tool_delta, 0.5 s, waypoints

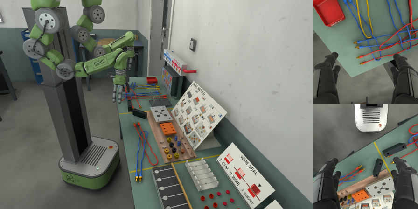R -190 567 1011, 0 100 0, 24 0 97, 126, tips 18 -74 147, 18 74 147, -18 74 147, -18 -74 147. L -199 568 1547, 0 100 0, -24 0 -97, 126, tips 18 74 147, 18 -74 147, -18 -74 147, -18 74 147. Base. Camera 756, 3 52 85, 100 -6 0

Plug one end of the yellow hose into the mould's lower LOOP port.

R497502501500500500500 L503497502500500500500 B501501500
